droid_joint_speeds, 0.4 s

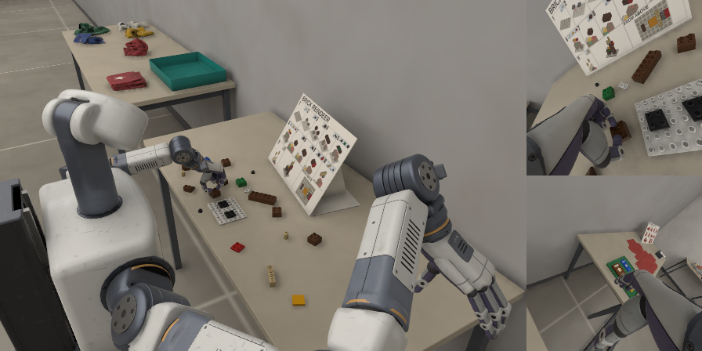R joints 134 65 -109 103 -106 111 -90, 498 -438 328, 0 0 -100, 42 -91 0, 96, tips 15 -12 123, 21 106 124, 4 106 125, -13 107 122, -28 104 102. L joints -23 65 23 116 51 -65 29, 451 484 24, 0 0 -100, -98 -22 0, 9, tips 17 -26 110, 19 -56 110, 6 -44 70, -10 -40 63, -21 -39 57. Torso joints 595. Base. Camera 25 -700 853, 39 75 -53, 88 -48 -2

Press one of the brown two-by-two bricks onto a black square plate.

[0.00, 0.00, 0.00, 0.00, 0.00, 0.00, 0.00, 0.00, 0.000, 0.000, 0.000, 0.000, 0.000, 0.000, 0.000, 0.000, 0.000, 0.000, 0.000, 0.000, 0.000, 0.000, 0.000, 0.18, 0.16, -0.20, 0.35, 0.11, -0.11, 0.11, 1.00, 0.000, 0.000, 0.000, 0.001, 0.001, -0.002, 0.000, 0.000, -0.007, 0.000, 0.001, -0.006, 0.000, 0.000, -0.006, 0.000, 0.000, 0.000, 0.000]
